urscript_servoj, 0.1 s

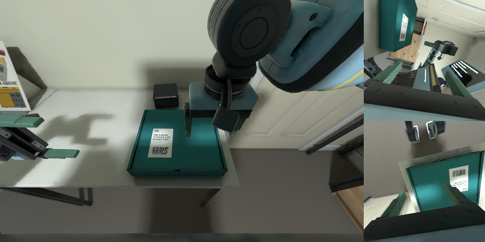R joints 137 26 -79 115 107 -100 -89, 409 -71 184, 0 0 -100, 0 100 0, 97. L joints 26 62 18 117 151 -75 22, 378 283 192, -1 -100 -3, 4 -3 100, 110. Torso joints 277. Base. Head 0 49. Camera 231 0 425, 66 0 -75, 0 -100 0
servoj([2.3921, 0.4549, -1.3867, 2.0101, 1.8659, -1.7402, -1.5487]) # right
rq_move(31) # right
servoj([0.4552, 1.0828, 0.3114, 2.0464, 2.6308, -1.3137, 0.3841]) # left
rq_move(1) # left
set_torso([0.277])
set_base([0.000, 0.000, 0.0000])
set_head([-0.0003, 0.8492])

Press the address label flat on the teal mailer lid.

servoj([2.4102, 0.5984, -1.3719, 2.0741, 1.9098, -1.7647, -1.6181]) # right
rq_move(14) # right
servoj([0.4570, 1.0844, 0.3118, 2.0481, 2.6319, -1.3120, 0.3870]) # left
set_torso([0.276])
